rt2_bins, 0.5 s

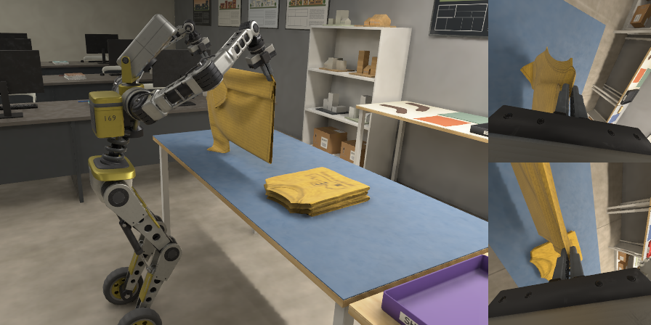R 531 -304 445, 50 1 -87, 87 2 50, 4. L 516 327 445, 50 1 -87, 87 2 50, 5. Base. Camera -315 -1735 646, 43 84 -32, 89 -45 3

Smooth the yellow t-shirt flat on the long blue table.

0 144 129 110 128 128 128 255 144 128 110 129 126 128 255 128 128 128
